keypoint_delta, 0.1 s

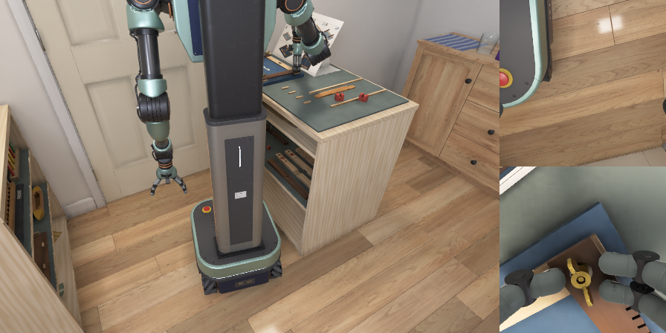R 251 636 1644, 1 100 0, 0 0 -100, 23, tips 0 -21 130, 12 19 131, -12 19 131. L -374 991 1055, -6 100 -2, -97 -6 -23, 126, tips 0 75 145, 12 -74 147, -12 -74 147. Base. Camera 1480, 0 62 78, 100 0 0

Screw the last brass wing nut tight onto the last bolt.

R499500500501500496500500505t500504500i500498500m500498500 L500500500 B500500500
